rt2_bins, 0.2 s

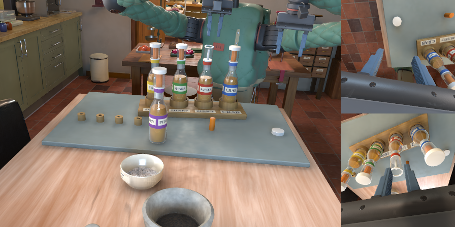R 662 52 1248, 21 2 -98, -26 96 -4, 26. L 730 333 1227, 0 -1 -100, 0 -100 1, 60. Base. Camera 1882 359 1449, -86 -33 -40, -37 93 4

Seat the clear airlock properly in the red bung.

0 143 126 125 126 152 137 202 128 128 128 128 128 128 115 128 128 128
